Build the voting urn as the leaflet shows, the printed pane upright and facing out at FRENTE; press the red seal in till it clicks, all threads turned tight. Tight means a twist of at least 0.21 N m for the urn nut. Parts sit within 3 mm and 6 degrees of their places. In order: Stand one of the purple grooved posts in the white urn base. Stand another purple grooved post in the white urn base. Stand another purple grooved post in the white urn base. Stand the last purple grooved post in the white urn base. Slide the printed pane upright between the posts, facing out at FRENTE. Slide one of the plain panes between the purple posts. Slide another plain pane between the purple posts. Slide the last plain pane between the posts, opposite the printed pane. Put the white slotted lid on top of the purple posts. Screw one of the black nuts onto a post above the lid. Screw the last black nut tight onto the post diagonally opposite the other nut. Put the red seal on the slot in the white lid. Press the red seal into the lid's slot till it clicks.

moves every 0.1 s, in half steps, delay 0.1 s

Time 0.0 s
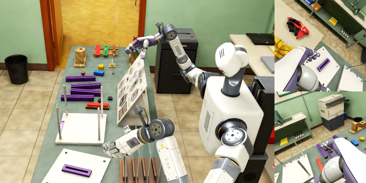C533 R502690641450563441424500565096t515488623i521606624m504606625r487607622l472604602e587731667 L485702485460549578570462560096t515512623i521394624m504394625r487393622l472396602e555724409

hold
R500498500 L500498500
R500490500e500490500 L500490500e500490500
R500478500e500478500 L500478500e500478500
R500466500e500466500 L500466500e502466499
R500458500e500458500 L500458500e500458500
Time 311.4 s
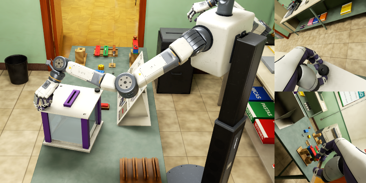C533 R596676747475590536405485472022t515528624i524565625m506566625r490541566l479539559e695674712 L397722558500600499573500568027t516471623i521422626m506436623r490458561l478460555e493681545

Lt500503500i501507499m500492502r500500502l501501502
Lt499511502i501503500m500489503l501501504
Lt499512502m500490502r500500502
Lt500512502i503504500r500500502l500500502
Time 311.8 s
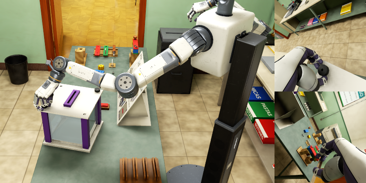C533 R596676747475590536405485472022t515528624i524565625m506566625r490541566l479539559e695674712 L397722558500600499573500568032t515473623i521421626m506429624r490459562l479461557e493681545

Lt500511501r500500502l500500501
Lt500510500i503506499l500500501
Lt500509500i503507499r500501501
Li503508499r500501501
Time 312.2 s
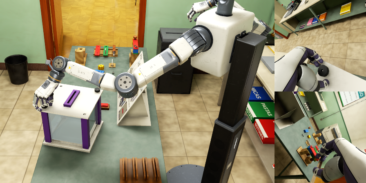C533 R596676747475590536405485472022t515528624i524565625m506566625r490541566l479539559e695674712 L397722558500600500573500568046t515483625i523420626m506424625r490459565l479461559e493681546

Lt500494499i501504499m500503499
Lt501481497i500508499m500507498r500500498l500499498
Lt502469493i499514498m500513496r500500497l501500497
Lt503467490i499519497m500513496
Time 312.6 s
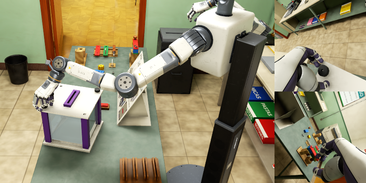C533 R596676747475590536405485472022t515528624i524565625m506566625r490541566l479539559e695674711 L397722558500600500573500568047t515485624i524420625m506425625r490460565l479461560e493681546

L497500507t499511502i501505500m500493502r500500502l500500501
L496494505t500515503i501507500r500500502l500500502
L496492505t500518503i502508500m500487504r500500502
Lt500513501i502509499m500496501r500500502l500500501
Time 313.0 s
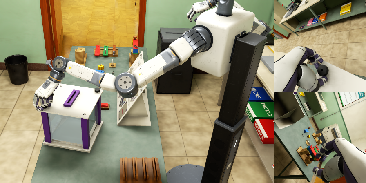C533 R596676747475590536405485472022t515528624i524565625m506566625r490541566l479539559e695674712 L397722558500600499573500568038t515476624i523419626m506428624r490460565l479461558e493681546

Lt500502500i500503500r500500501
Lt500496500i499499500
Lt500495499i499497500
Li500498500
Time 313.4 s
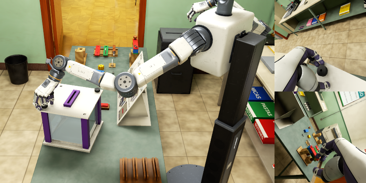C533 R596676747475590535405485472022t515528624i524565625m506566625r490541566l479539559e695674712 L397721559500600500574500567047t515487625i524427625m506424626r490460566l478461559e493681546

hold
hold
Lt500499500i500501500m500502500
L500498500t500489500i500512500m500512500
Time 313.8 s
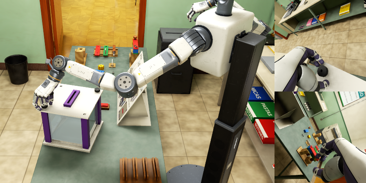C533 R596676747475590536405485472022t515528624i524565625m506566625r490541566l479539559e695674712 L396721559500600500574500567044t515482624i524424625m506424626r490460566l478461559e493681546

Lm500512500
L498498501t500489501i500506500m500506500
Lt500497500m500504499
Lt501495499i499506499m500504499
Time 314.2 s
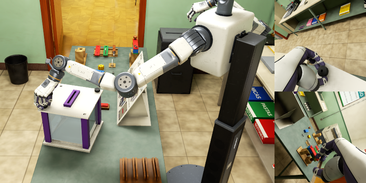C533 R596676747475590536405485472022t515528624i524565625m506566625r490541566l479539559e695674712 L396721559500600500574500567024t515473624i524433626m506434626r490460566l478461559e493681546

Lt503479492i498514496m499512495r500500498l501500498
Lt503473490i498518495m499515494r500500497
Lt503476491i498515495m499513495l501500497
L504500502501504502500t503477492i498515495r500500497
L508500504500508500500t503479493i498514496m500511496r500500497l501500497
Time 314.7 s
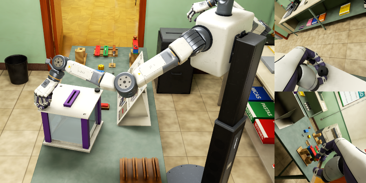C533 R596676747475590536405485472022t515528624i524565625m506566625r490541566l479539559e695674712 L396721559500600500574500567020t514471624i524435626m506437625r490460563l479461557e493681546

L514500507500516500500t503481494i498514496m500510496
L523500509500522500500t502482494i498513496r500500497l500500498
L531500513502528499500t501484495l500500498
L537500516501532497500t499489496i497515496m500510496r500499497l500500498
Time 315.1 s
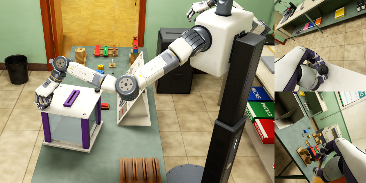C533 R595676747475590536405485472022t515528624i524565625m506566625r490541566l479539559e695674712 L398721559499600499581501559019t517467623i525430626m506435626r491460560l479461554e495681542

L542500520501532497500t499491497i497517496l500499498
L547502524501532497500t500491497i497522495m500514495
L545502528502530496500t501490496i496529494m500513495r499499499
L540504524502526496500t501488494i495538492m500508496r499499499l500499499
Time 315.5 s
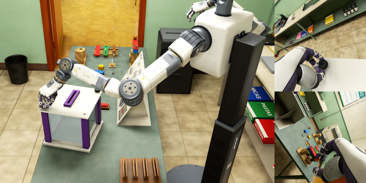C533 R595675746475590536405485472022t515528624i524565625m506566625r490541566l479539559e695674711 L402720560498600499591502542012t517456620i527412627m505445622r491459557l479460552e499681533

L533506521502522496500t503479487i492548488m500509495r499499499
L523502506500514500500t498518507i498504499m501487506r500501509l500501508
Li500492502
Lm501487505
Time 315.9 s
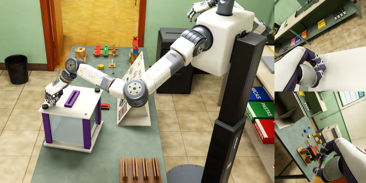C533 R596676748475590535405484472022t515528624i524565625m506566625r490541566l479539559e695675711 L408720563499600500595501530000t517454619i523443624m506445622r490460561l478460555e503681528

Lt499509502m500496501r500500502
Lm500496501r500500501
L501500502m500495502
hold
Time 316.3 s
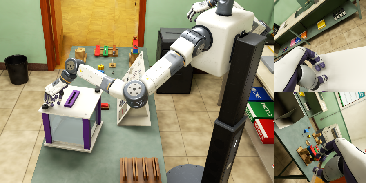C533 R596676747475590535405485472022t515528624i524565625m506566625r490541566l479539559e695674711 L408720563499600500595501530017t515469624i523437625m506439624r490460566l478461560e503680528

Lm500496501
Lm500497501
hold
L499500498t500497500i500502500m500501501
L497486499t500496500i500503500m500504500
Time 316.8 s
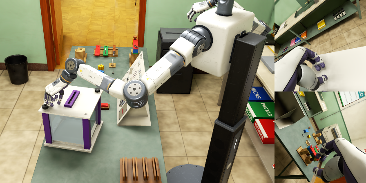C533 R596676747475590536405485472022t515528624i524565625m506566625r490541566l479539559e695674711 L408720563499600500595501530018t515469624i523437625m506437625r490460566l478461560e503680528

L499468498i500503500m500505500
L514450503500512493500t500496500i500504500m500506499
L534444504499526484500t500497500i500504500m500505500
L549450487499540474500t500497500m500505500
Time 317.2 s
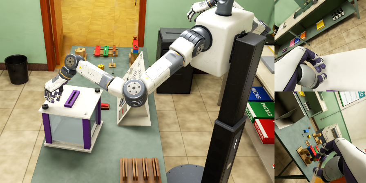C533 R596676747475590536405485472022t515528624i524565625m506566625r490541566l479539559e695674712 L409714563502600500597498526008t515465624i523441625m506443625r490460566l478461560e502678527

L555466463501546468500t500496500i500504500m500505500
L544490430511544473500i500504500m500505500
L529514399522534483500t499496500i500504500m500503500
L512546388534518497500t499496500i500504500
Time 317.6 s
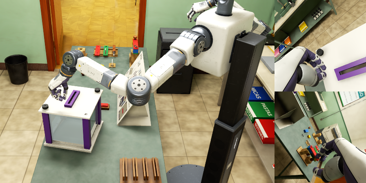C533 R596676747475590535405485472022t515528624i524565625m506566625r490541566l479539559e695675711 L419708555519598500598481497000t516461624i523445625m506449625r490460566l478461560e505671518

L505570393542506508500t500499500i500502500
L506596412545494520500t500495498i500502499m500503498r500500499l501500499
L508612430544486526500t501490496i499504498m500505497r500500497l501500497
L512622453542478530500t501486495i499506498m499507497
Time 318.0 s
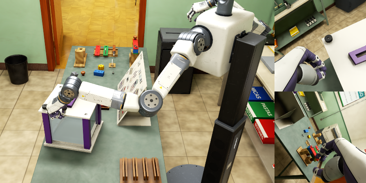C533 R596676747475590536405485472022t515528624i524565625m506566625r490541566l479539559e695675711 L420723537512596526599490490000t515458624i523448625m506450625r490460566l479461559e517683516

L514624471538472532500t500493498i499503499m499504498r500500497l501500497
L518628488531466532500t500498500i500501500m500502500r500500497l500500498
L522630500527460530500r500500497l500500498
L522626512522458526500r500499498l500499498
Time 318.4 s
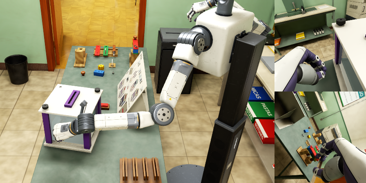C533 R596676747475590536405485472022t515528624i524565625m506566625r490541566l479539559e695674711 L422743532490588547599509506000t515458624i523449625m506450625r490460562l479461556e531703524

L522624519518458524500
L518604527511470517500
L514584532506482508500
L507558532502492503500
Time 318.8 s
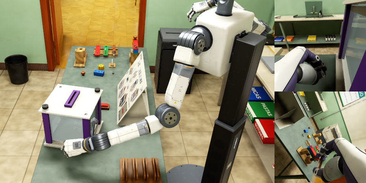C533 R596676747475590536405485472022t515528624i524565625m506566625r490541566l479539559e695674712 L426768536463577552592522534000t516458624i524448625m507450626r490459560l479460554e541716541

L505544526
L501524516
L501510509
hold
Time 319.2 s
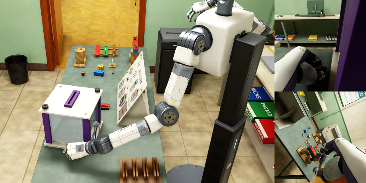C533 R596676747475590536405485472022t515528624i524565625m506566625r490541566l479539559e695674712 L426776540461576551590522536000t516458624i524448625m507450626r490459560l479460554e540719547

hold
hold
Ll500500501
hold
L501500497
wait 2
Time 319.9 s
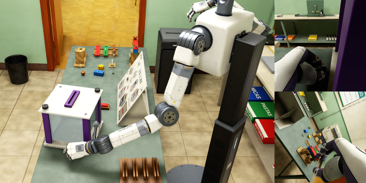C533 R596676747475590536405485472022t515528624i524565625m506566625r490541566l479539559e695674711 L426776540461576551591522536000t516458624i524448625m507450626r490459561l479459555e540719547

hold
L500500507
L502502513
L503504519
L506502520
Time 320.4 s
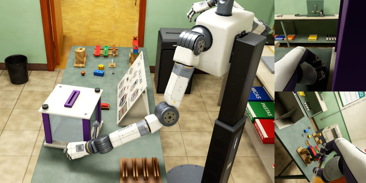C533 R596676747475590536405485472022t515528624i524565625m506566625r490541566l479539559e695674711 L426776541461576551591522536000t516458624i524448625m507450626r490459561l479459555e541719547

L509500521
L513500523t501495498i499502499m499503498
L513502527t502491496i499505498m499506496r500499499l500500499
L516500530t503491495i498507497m499508495r500499498l500500498
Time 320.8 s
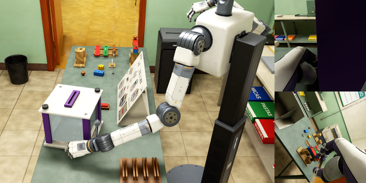C533 R595676747475590536405485472022t515528624i524565625m506566625r490541566l479539559e695674712 L428776543460577550590522537000t513455623i524448625m507448627r490459561l479459555e543720549

L515500533r500499497
L517502537t505494498m499511495l500499498
L517502539r500499498l500499498
L519504543t506500502i500501500m499516494r499499498
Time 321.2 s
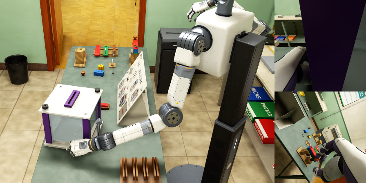C533 R595675746475590536405485472022t515528624i524565625m506566625r490541566l479539559e695674712 L429776545460577550590523537000t510447618i522453623m507442628r490458558l478459553e546721550

L517504547t505507504i501498501m500515495r500500499
L517506547r500501501l501501501
L513506544r500501503l501501502
hold
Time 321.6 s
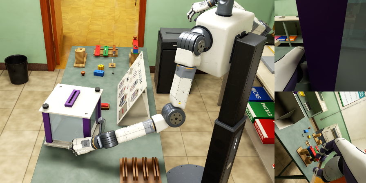C533 R595675746475590536405485472022t515528624i524565625m506566625r490541566l479539559e695674712 L431775547459577549589524538000t513446619i523452624m506437631r490458557l478459552e550722551

Lr500500502l500500502
hold
hold
L502506521
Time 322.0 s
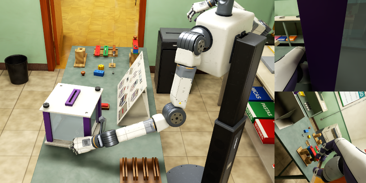C533 R596675746475590536405485472022t515528624i524565625m506566625r490541566l479539559e695674711 L432775549459577549589524538000t513446619i523452624m506437631r490458560l478459554e550722552

L499504510
L496502498
L495500489
L492498481
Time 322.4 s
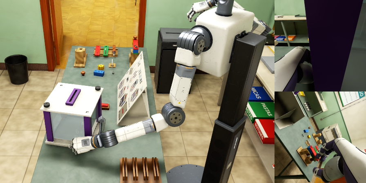C533 R596676747475590536405485472022t515528624i524565625m506566625r490541566l479539559e695674711 L431775549460577550590523537000t513447620i523452624m507442630r490458560l478459555e549722551

L491498475t503502501m498510494
L488494472t503500501m498510494
L488494472t503499500i500499500r500500499l501500499
L491494475t503498500i499500500m499511494r500500498
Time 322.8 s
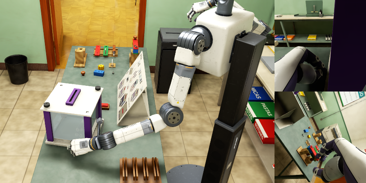C533 R596676747475590536405485472022t515528624i524565625m506566625r490541566l479539559e695674711 L430775545461576551591522536000t513449621i523453623m507444629r490458560l478459555e546721548

L493496478t504498499i499501500m499512493r500499498l500500498
Lt504497499m499513493r500499498l500499498
Lt504500500i500499500m499511494r500499497l500499498
Lt503506502i501496501m500507496r499499498
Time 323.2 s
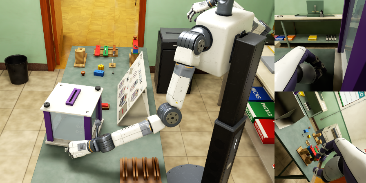C533 R596676747475590536405485472022t515528624i524565625m506566625r490541566l479539559e695674711 L428774541461576551591522536000t512449621i522453623m506444628r490458558l478459553e544719546

Lt502506502r499500500l501500500
L500500500t502506502i502496502r500501502l500501502
L499492496t502509502i502494502m499504497l501501502
L498476487t502519504i504485504m499494499r500502503l501502503
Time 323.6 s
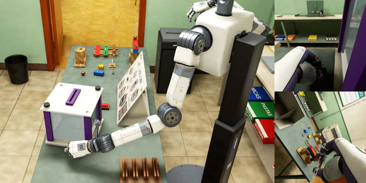C533 R596676747475590536405485472022t515528624i524565625m506566625r490541566l479539559e695674711 L428774541461576551591522536000t512450620i523452624m507444628r490458558l478459553e544719546

L492452474498500501500t502529503i503476503m499482499r500502507l501502503
L486430464496500501500t501528502i502479500m500479499r500501506l500501506
L467418457488498501500t500517500i499485499
L445418460476494499500t500508500i498493499r500500502
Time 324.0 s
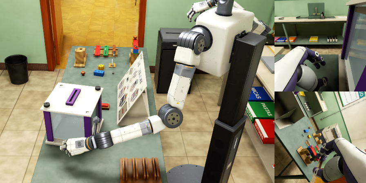C533 R596676747475590536405485472022t515528624i524565625m506566625r490541566l479539559e695674712 L426764536461577550590523536035t514478624i526429626m506427626r490460564l479461558e545718542

L430414470468490499500r500500502e452482493
L435404481469486497500t501500501e451492516
L448394494474480493500i499500500m500501500e452500537
L461386507477474491500e451502549
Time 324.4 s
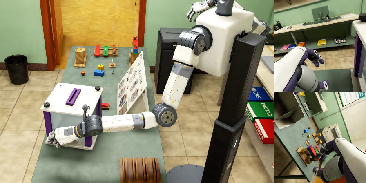C533 R596676747475590536405485472022t515528624i524565625m506566625r490541566l479539559e695674711 L414747530459585532588529537044t515483624i524424626m506424626r490460566l479461560e537715540

L468384524481470486500e440498562
L472388541486466478500
L470398559488460472500
L467410573492456467500
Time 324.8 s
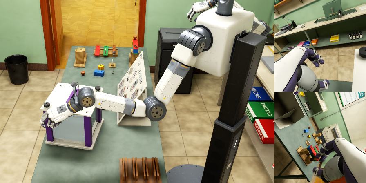C533 R596676747475590536405485472022t515528624i524565625m506566625r490541566l479539559e695674711 L409728533462591516583526549043t515482625i524424626m506425626r490460566l479461560e526714550

L462424588493454461500
L461442596494454458500
L460464594495456460500
L463488585496462465500
